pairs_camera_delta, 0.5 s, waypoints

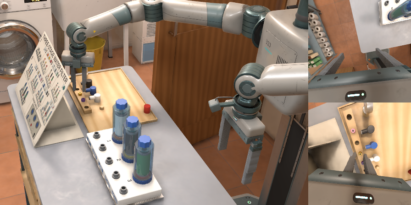R -319 -62 1903, -6 82 56, 100 6 2, 30. L 217 161 1207, -6 82 57, -34 -55 76, 128. Base. Camera 1110, 6 -82 -57

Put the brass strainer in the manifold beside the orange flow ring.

R: position x=+1 y=+20 z=+15 | L: position x=+0 y=+0 z=+0 rotation rx=+0.0 ry=+0.0 rz=+0.0 | base forward=+0 left=+0 turn_left=+0.0
